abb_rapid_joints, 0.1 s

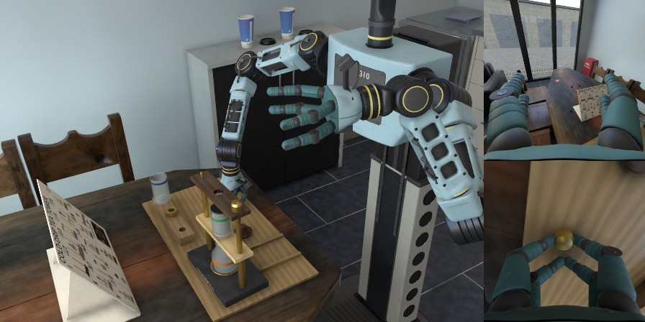R joints 46 65 -93 100 59 -52 28, 354 -322 27, 0 0 -100, 95 31 0, 20, tips 19 -18 130, 19 18 131, -19 6 127, -19 -6 127. L joints 30 47 14 131 -120 67 -76, 518 270 645, 93 -37 -7, -37 -93 2, 112, tips 19 66 131, 19 -66 131, -19 -66 131, -19 66 131. Torso joints 758. Base. Camera 900 886 992, -38 -77 -51, -88 47 -6
T_ROB_R: MoveAbsJ [46.3,64.8,-93.2,99.7,59.4,-52.5,27.7], vmax, fine, tool0;
T_ROB_R: g_MoveTo 20.3;
T_ROB_R: Set_thumb [18.8,-18.4,130.1];
T_ROB_R: Set_index [18.6,18.0,131.0];
T_ROB_R: Set_middle [-18.6,5.9,126.9];
T_ROB_R: Set_ring [-18.6,-6.1,127.0];
T_ROB_L: MoveAbsJ [29.5,47.1,14.1,131.2,-119.6,66.7,-75.9], vmax, fine, tool0;
T_ROB_L: g_MoveTo 111.7;
T_ROB_L: Set_thumb [18.6,66.1,131.0];
T_ROB_L: Set_index [18.6,-66.1,131.0];
T_ROB_L: Set_middle [-18.6,-66.1,131.0];
T_ROB_L: Set_ring [-18.6,66.1,131.0];
Set_torso [757.7];
Set_base [0.0,0.0,0.0];

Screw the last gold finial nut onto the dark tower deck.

T_ROB_R: MoveAbsJ [47.2,66.2,-92.8,102.0,59.9,-54.0,26.9], vmax, fine, tool0;
T_ROB_R: g_MoveTo 5.7;
T_ROB_R: Set_thumb [18.8,-6.4,126.1];
T_ROB_R: Set_index [18.6,-2.1,122.9];
T_ROB_R: Set_middle [-18.6,-0.7,123.9];
T_ROB_R: Set_ring [-18.6,0.5,124.0];
T_ROB_L: MoveAbsJ [29.5,47.0,14.1,131.2,-119.6,66.7,-75.9], vmax, fine, tool0;
T_ROB_L: Set_index [18.6,-66.2,131.0];
T_ROB_L: Set_middle [-18.6,-66.2,131.0];
Set_base [-0.1,0.0,0.0];
